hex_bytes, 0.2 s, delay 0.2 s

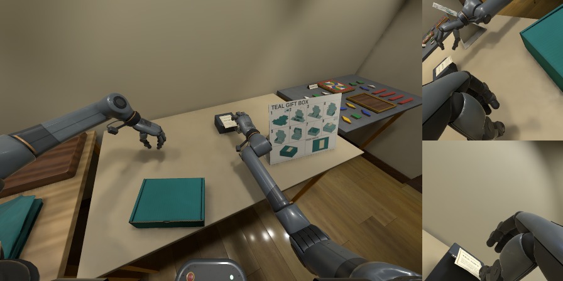R 132 474 604, -23 62 75, -19 -79 59, 34, tips 17 22 124, 26 72 125, 6 72 125, -15 72 121. L -258 466 433, -14 99 -2, -97 -14 -20, 22, tips 17 -28 124, 25 -66 124, 6 -66 124, -14 -66 121. Base. Head 0 45. Camera 1380, 0 71 71, 100 0 0

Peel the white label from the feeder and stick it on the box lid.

8068328D1800800800A6D800800800800800800800800800800800800800800800800800800C53800800800800800800800800800800800800800800800800800
